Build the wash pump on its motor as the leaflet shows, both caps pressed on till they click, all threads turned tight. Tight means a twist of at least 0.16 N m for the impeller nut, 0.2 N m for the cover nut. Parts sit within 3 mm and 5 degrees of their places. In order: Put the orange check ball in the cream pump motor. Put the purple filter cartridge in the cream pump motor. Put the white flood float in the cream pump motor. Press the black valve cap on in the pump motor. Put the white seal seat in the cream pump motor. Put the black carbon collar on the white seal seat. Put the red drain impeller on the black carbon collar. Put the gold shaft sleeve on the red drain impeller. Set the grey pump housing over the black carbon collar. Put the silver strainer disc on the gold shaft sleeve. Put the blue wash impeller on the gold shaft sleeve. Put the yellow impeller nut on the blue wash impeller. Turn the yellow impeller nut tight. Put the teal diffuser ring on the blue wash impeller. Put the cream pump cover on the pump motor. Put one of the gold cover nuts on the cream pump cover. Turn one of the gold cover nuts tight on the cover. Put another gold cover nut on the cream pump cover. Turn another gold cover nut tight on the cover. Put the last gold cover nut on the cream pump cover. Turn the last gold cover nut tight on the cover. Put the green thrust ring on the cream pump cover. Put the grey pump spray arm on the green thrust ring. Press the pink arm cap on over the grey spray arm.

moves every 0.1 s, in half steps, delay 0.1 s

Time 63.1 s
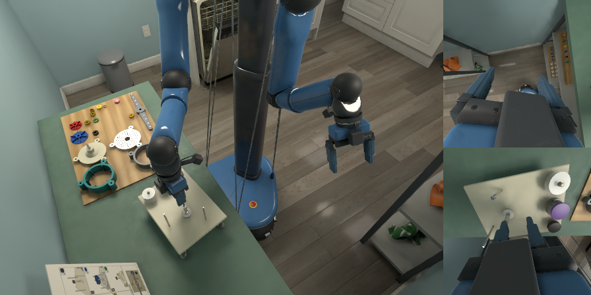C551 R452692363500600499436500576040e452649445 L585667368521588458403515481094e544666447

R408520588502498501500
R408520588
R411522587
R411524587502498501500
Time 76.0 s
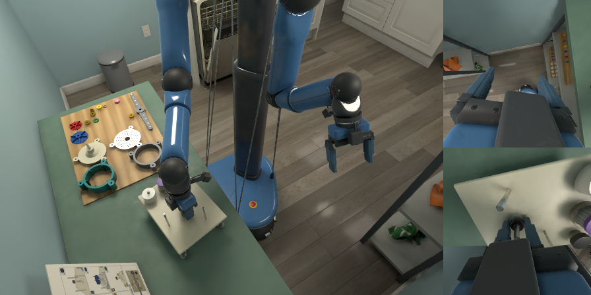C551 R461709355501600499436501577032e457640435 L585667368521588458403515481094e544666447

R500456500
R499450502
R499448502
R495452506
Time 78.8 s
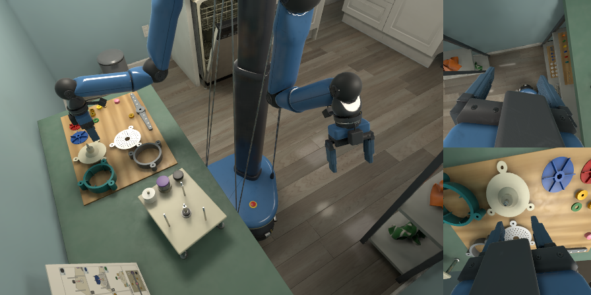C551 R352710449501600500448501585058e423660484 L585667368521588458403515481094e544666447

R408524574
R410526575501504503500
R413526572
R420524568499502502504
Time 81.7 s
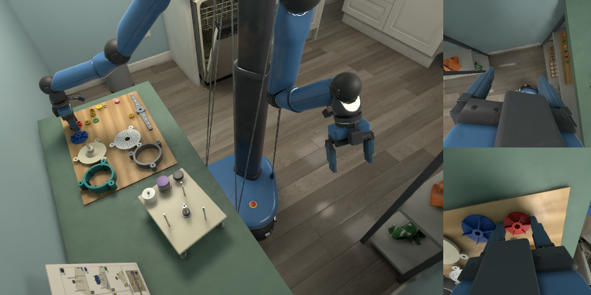C551 R320729476500600500451500587055e394643489 L585667368521588458403515481094e544666447

hold
R501484498
R507468494
R518462484
R533464471
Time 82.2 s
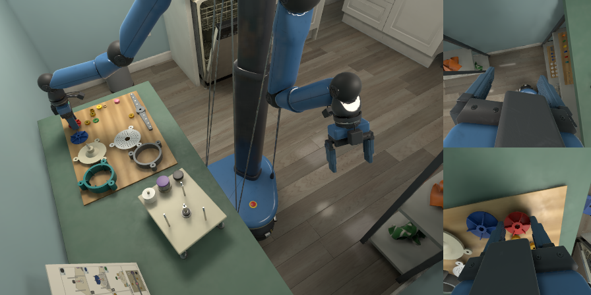C551 R323722473500600500451500587055e399647488 L584667368522588458403515481094e544666447

R555466453500498500500
R573468437500496500500
R585466427501496498500
R590464425501496498500
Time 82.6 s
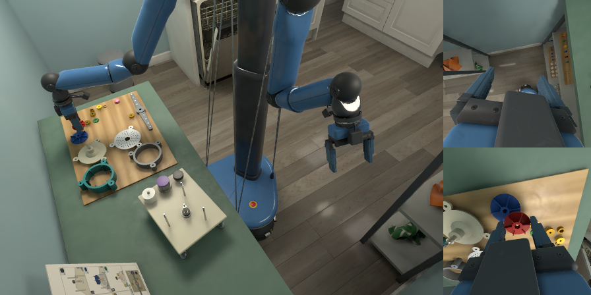C551 R336716462499600500449499586055e413656486 L585667368522588458403515481094e544666447

R591466423
R592468421499498497500
R592470421499496497500
R592472421
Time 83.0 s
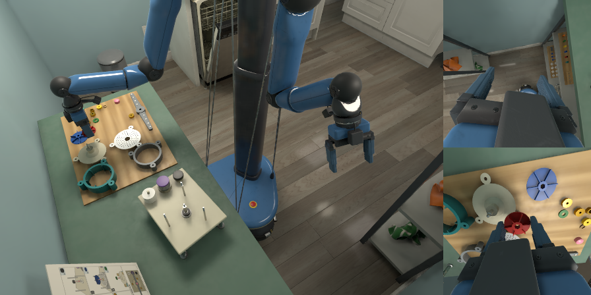C551 R356708445500600500447499585055e426660483 L585667368522588458403515481094e544666447

R593474420500498500500
R594478420500496500500
R594478420499496497500
R593478420499496497500
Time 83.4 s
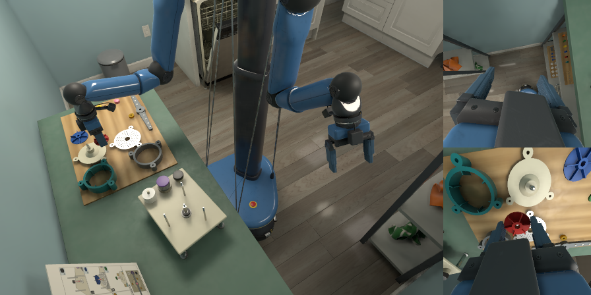C551 R377703427500600501445499584055e434662480 L585667368522588458403515481094e544666447

R593478420
R593480420498496499500
R593478418498496499500
R593478418499496497500
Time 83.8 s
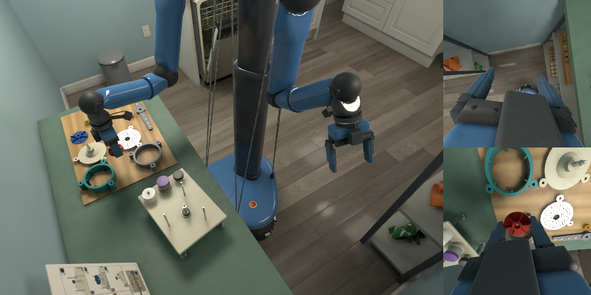C551 R400698407500600500443500582055e439662474 L585667368522588458403515481094e544666447

R595480419498496499500
R593480418496496500500
R593478418496496500500
R593476418498496499500
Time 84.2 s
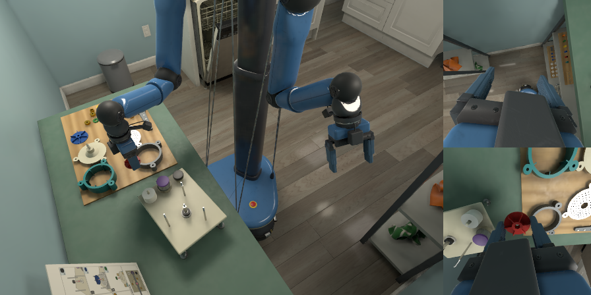C551 R417694392499600499441501580055e443659465 L585667368522588458403515481094e544666447

R594478420501496498500
R594478420504496497500
R593478420
R593480420501496498500
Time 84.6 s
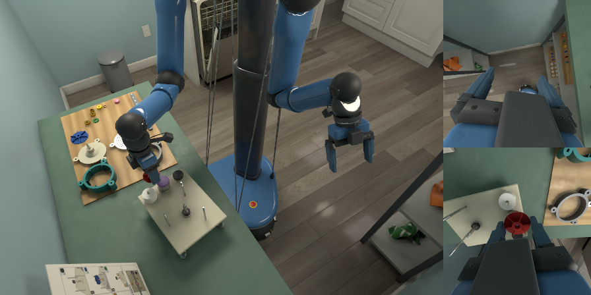C551 R438689374500600501439499579055e448652450 L585667368522588458403515481094e544666447

R591488423
R584496429498498499500
R570510440
R555520453498498499500
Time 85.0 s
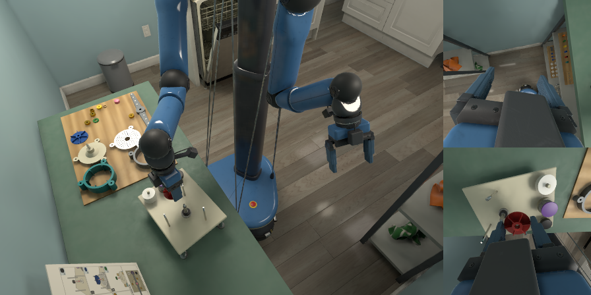C551 R456689359500600501437499578055e455643437 L585667368521588458403515481094e544666447

R536524470
R518520484
R505512494
hold
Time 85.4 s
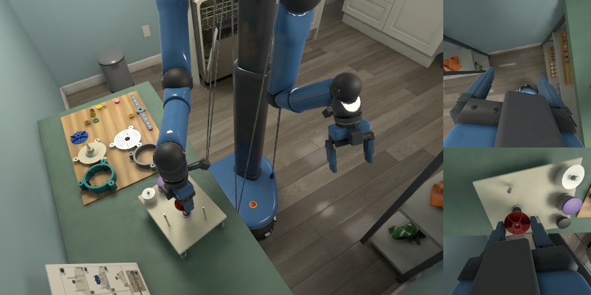C551 R461693354500600501436500577055e457639434 L585667368521588458403515481094e544666447

hold
hold
hold
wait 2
R500502500
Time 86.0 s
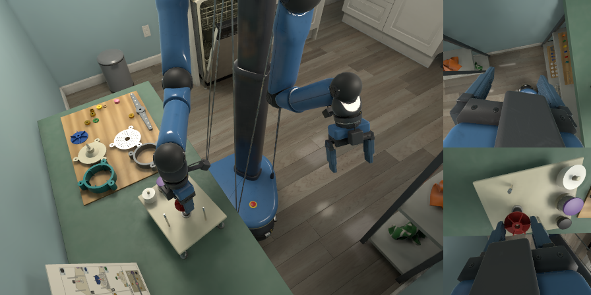C551 R461693354500600501436500577055e457639434 L585667368521588458403515481094e544666447

R501506503500498500500
R501508503
R500510500
R500510500
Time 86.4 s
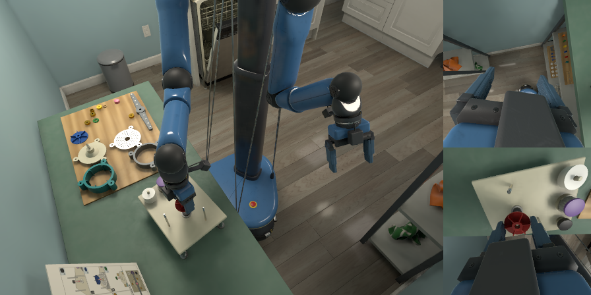C551 R461695355500600501436500577055e457640434 L585667368521588458403515481094e544666447

R500508500
R500510500
R500510500
R500510500
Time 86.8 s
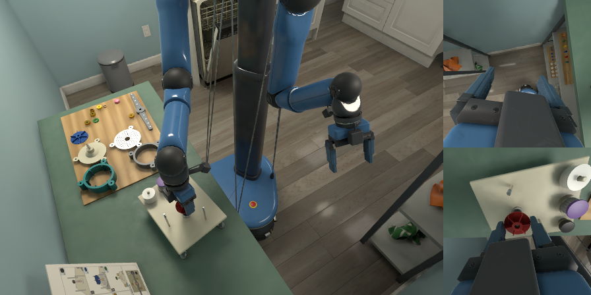C551 R461697355500600501436500577055e457640434 L585667368521588458403515481094e544666447

R500510500
R500510500
R499510502
R501510503
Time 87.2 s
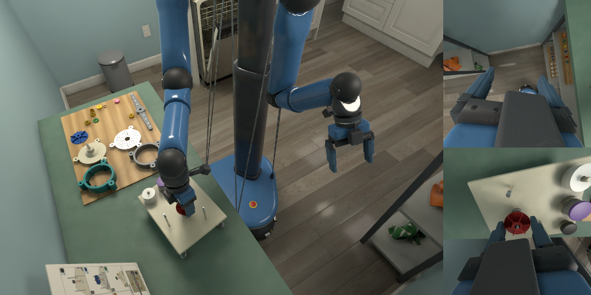C551 R461700355500600501436500577055e457640434 L585667368521588458403515481094e544666447

R500510500
R500510500
R500510500
R502510501
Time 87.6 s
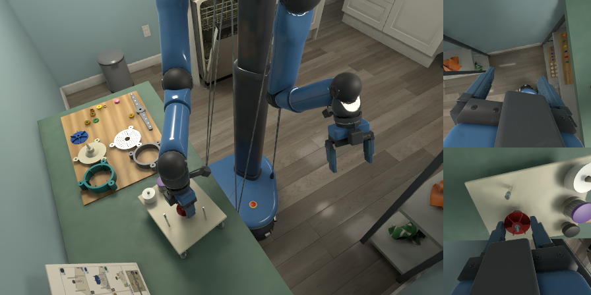C551 R461702355500600501436500577055e457640434 L585667368521588458403515481094e544666447

R500510500
R500510500
R500510500
R500510500
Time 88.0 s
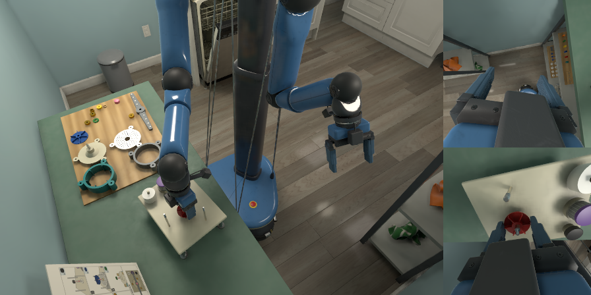C551 R461704355500600501436500577055e457639434 L585667368521588458403515481094e544666447

R500510500
R500510500
R502510501
R502506501
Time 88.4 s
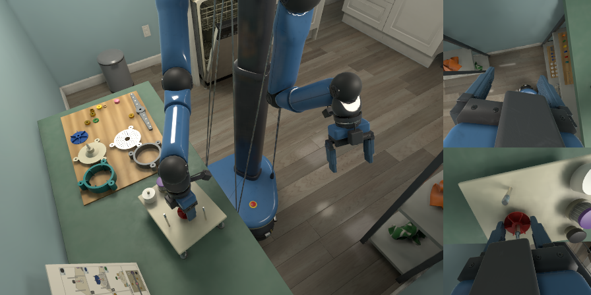C551 R461707355500600501436500577055e457639434 L585667368521588458403515481094e544666447

R500502500
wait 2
R500502500500500500510
R500502500500500500507
hold
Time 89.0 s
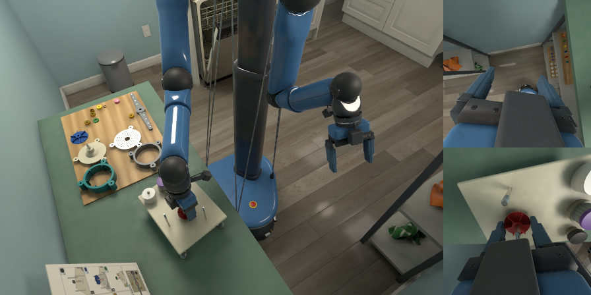C551 R461707355500600500436500577055e457639434 L585667368521588458403515481094e544666447

hold
hold
hold
hold
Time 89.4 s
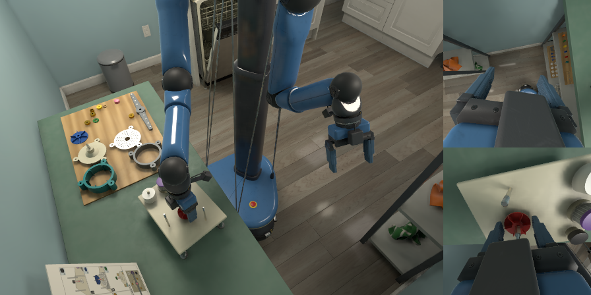C551 R461707354500600500436500577062e457639434 L585667368521588458403515481094e544666447

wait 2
R499482502
R498464504
R493450510500502500500
R484444519500504500497
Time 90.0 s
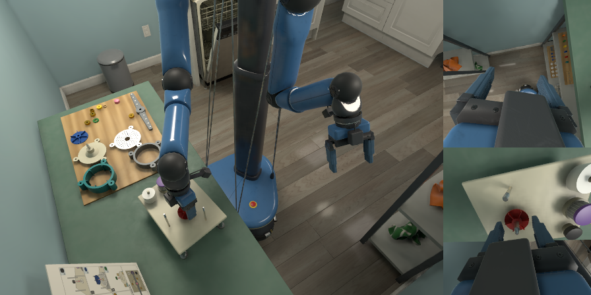C551 R461700355500600500436500577062e457641435 L585667368521588458403515481094e544666447

R463450542500508500500
R440466567502512501500
R424490582502514501500
R419510588500514500496
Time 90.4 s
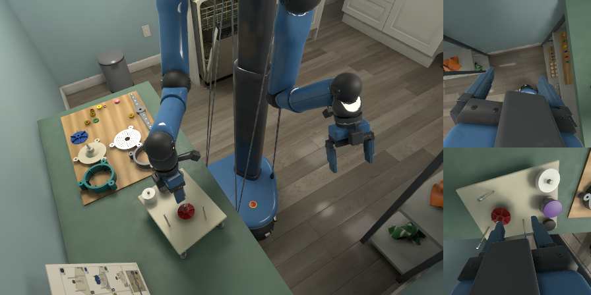C551 R449693368500600500442500582059e452650447 L585667368521588458403515481094e544666447

R418518592500516500500
R418520592502516501500
R418520590502516501500
R418520590502518501496
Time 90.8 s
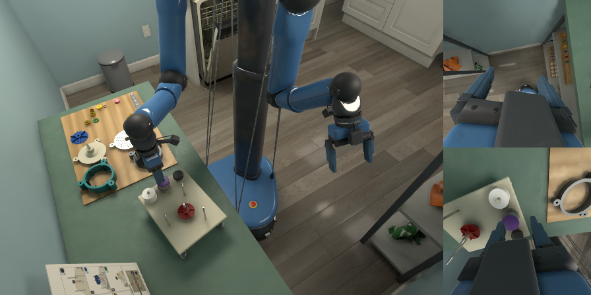C551 R431697388500600499452501588055e447659464 L585667368521588458403515481094e544666447

R418520592502520501500
R418518592502520501500
R418518590502520501500
R418520590502522501496
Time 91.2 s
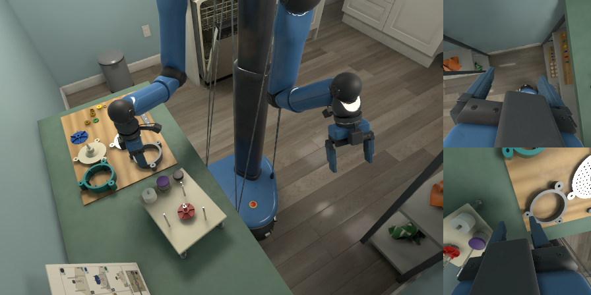C551 R414701408500600500466501594051e445664478 L585667368521588458403515481094e544666447

R418520590502522501500
R418518590502522501500
R418518590502522501500
R418520590501522503495
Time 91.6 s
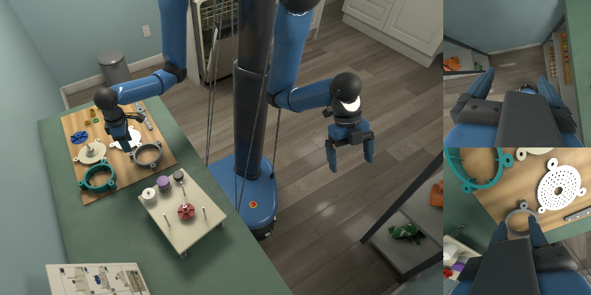C551 R396705428501600500482500598047e445665487 L585667368521588458403515481094e544666447

R418520592501522503500
R418518592500524500500
R418518590500524500500
R417518589501522503496
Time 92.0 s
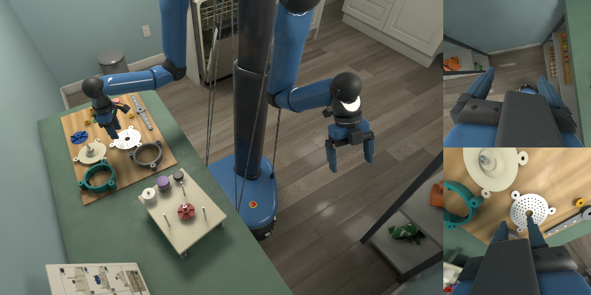C551 R378709448501600499500501600042e443666491 L585667368521588458403515481094e544666447

R416520591503520504500
R416518591502520501500
R418518590502520501500
R418518592502520501496
